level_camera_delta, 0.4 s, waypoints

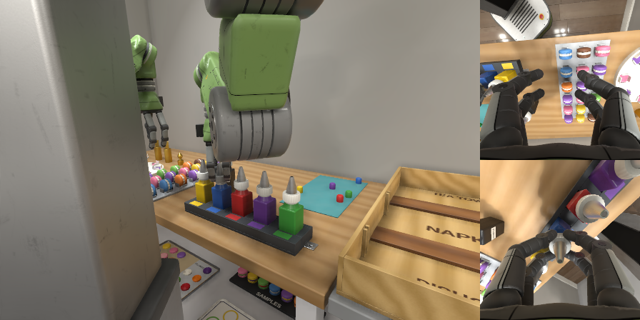R -59 197 612, 0 100 0, 0 0 -100, 8, tips 19 -11 145, 18 12 146, -18 13 145, -18 -14 146. L -274 124 743, 0 100 0, -70 0 72, 52, tips 19 34 146, 18 -34 146, -18 -34 146, -18 34 146. Base. Camera 1170, -1 25 97, 100 4 0

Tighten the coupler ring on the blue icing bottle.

R500500500499606500492t499519491i500469482m500471484r500530483 L500500500500500500501t500501500i500500500m500500500r500501500 B500500500
